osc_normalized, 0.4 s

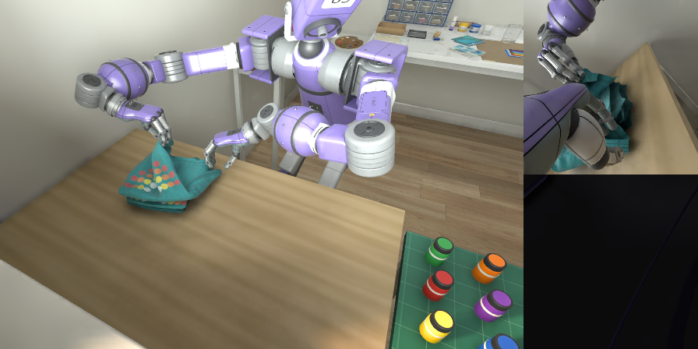R 513 -231 910, -18 32 -93, -44 82 37, 0, tips 15 34 124, 21 48 125, 5 49 127, -13 48 122. L 433 -103 825, 33 -16 -93, -45 84 -30, 26, tips 15 -27 124, 21 -68 126, 4 -68 125, -12 -68 122. Base. Camera 897 420 1404, -58 -45 -67, -61 79 -1

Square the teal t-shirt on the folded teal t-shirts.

[0.000, 0.000, 0.000, 0.000, 0.000, 0.000, 1.00, 0.000, 0.000, 0.000, 0.000, 0.000, 0.000, 0.000, 0.000, 0.000, 0.000, 0.000, 0.000, 0.006, 0.001, -0.063, 0.000, 0.000, 0.000, 0.46, 0.000, 0.000, 0.000, 0.000, 0.000, 0.000, 0.000, 0.000, 0.000, 0.000, 0.000, 0.000, 0.000, 0.000, 0.000]
